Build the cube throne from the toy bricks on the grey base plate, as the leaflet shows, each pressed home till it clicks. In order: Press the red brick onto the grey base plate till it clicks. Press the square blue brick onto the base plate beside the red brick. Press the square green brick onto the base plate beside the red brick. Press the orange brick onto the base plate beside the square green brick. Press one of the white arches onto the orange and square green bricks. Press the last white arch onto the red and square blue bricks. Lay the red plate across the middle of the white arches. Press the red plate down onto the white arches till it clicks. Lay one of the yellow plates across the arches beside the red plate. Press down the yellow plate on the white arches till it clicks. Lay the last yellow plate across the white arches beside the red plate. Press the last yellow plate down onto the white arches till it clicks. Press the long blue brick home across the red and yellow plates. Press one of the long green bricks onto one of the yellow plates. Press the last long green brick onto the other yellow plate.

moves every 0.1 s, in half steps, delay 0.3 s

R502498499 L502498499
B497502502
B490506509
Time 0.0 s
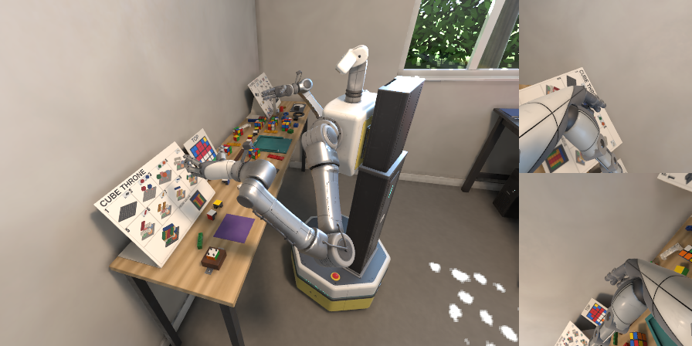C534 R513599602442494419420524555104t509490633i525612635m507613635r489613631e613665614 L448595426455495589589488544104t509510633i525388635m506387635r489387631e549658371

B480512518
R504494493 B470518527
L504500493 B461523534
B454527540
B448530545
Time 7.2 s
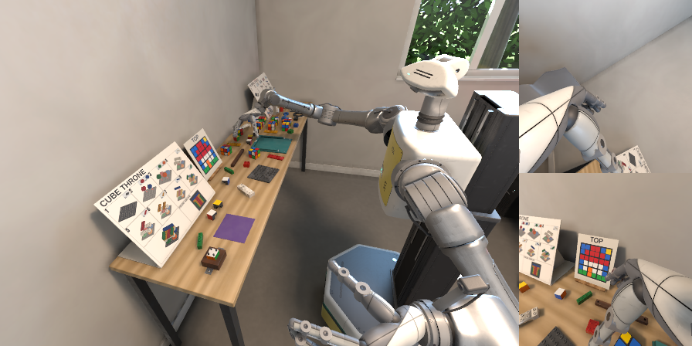C534 R474634539489585448402500520104t509490633i525612635m506612635r489613631e588622560 L519595303423495564564488576104t509510633i525388635m506387635r489387631e633658292

Rm502480460r506468450
Rm501496482r502495471
Rr500500490
Rm500500499r500500495
R502502501t501505501i499500500
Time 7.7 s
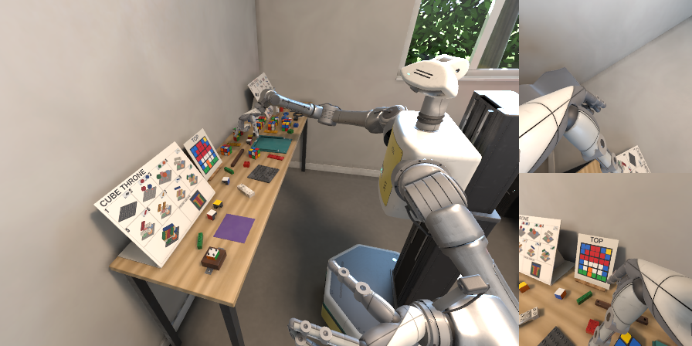C534 R474634539489585448402500520072t509490633i517608636m506547583r489543579e588622560 L519595303423495564564488576104t509510633i525388635m506387635r489387631e633658292

R503514503t501508501i499497500
R504534507t502510501i500494500
R504560514t502510500i501491500
R505580512t501509500i500491500
R501588502t502509500i500491500
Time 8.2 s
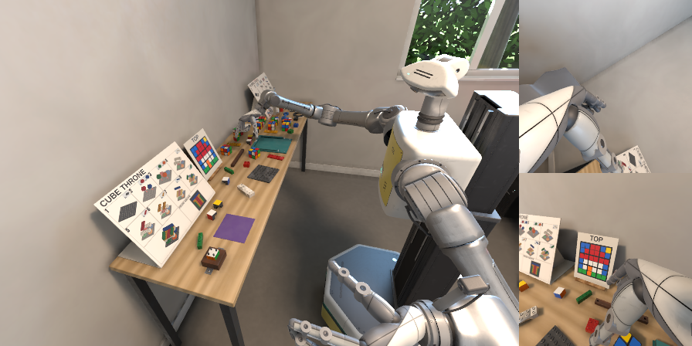C534 R474636540489585448402500520063t510497634i516605636m507547581r490543572e588623560 L519595303423495564564488576104t509510633i525388635m506387635r489387631e633658292

R500580492501498502500t502509500i500491500
R500556487t499500500i500501500r500500499
R500530487t501514499i501487499m500500498r500500498
Rt500500499i500499500m500500499r499500500
Rt500501500i500499500
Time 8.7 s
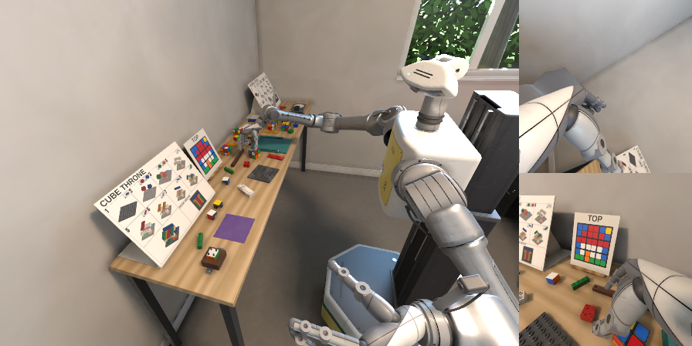C534 R474657540489585448402499519041t512511634i516590636m507547581r490543572e591633559 L519595303423495564564488576104t509510633i525388635m506387635r489387631e633658292

Rt500498500i500502500m500500501r500500501
R502498501i500499499
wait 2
R499506489500502500500t500501500i499497500
R496518478t501503500i500495500
R495536467498504499500
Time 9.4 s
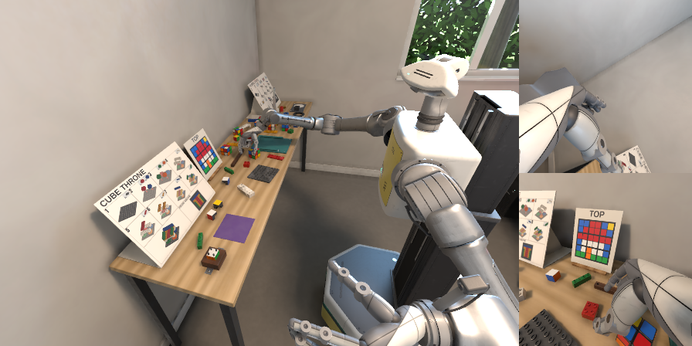C534 R474659539489585448402499519036t513515634i517586635m507547580r489543572e591636558 L519595303423495564564488576104t509510633i525388635m506387635r489387631e633658292

R494550463498504499500t500503500i500496500
R495550474t501503500i500496500
R498536487500502500500i500496500
R501518496t501503500i500496500
Rt501503500i500496500
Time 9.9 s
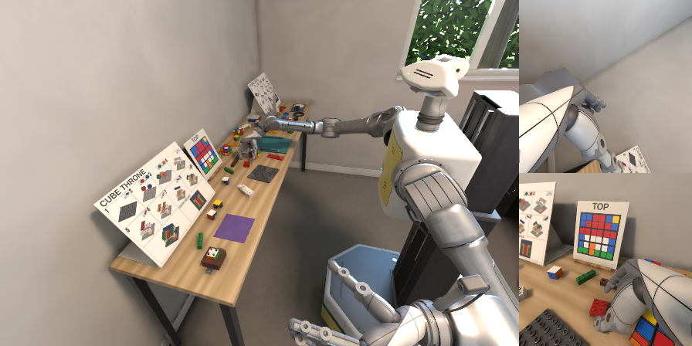C534 R472667533488585448402500521030t513518634i516582635m507547580r489543572e591641555 L519595303423495564564488576104t509510633i525388635m506387635r489387631e633658292

Rt501504500i500496500
Rt501504500i500496500
Ri500496500
Rt500503500i499496500
Rt500503500i499496500
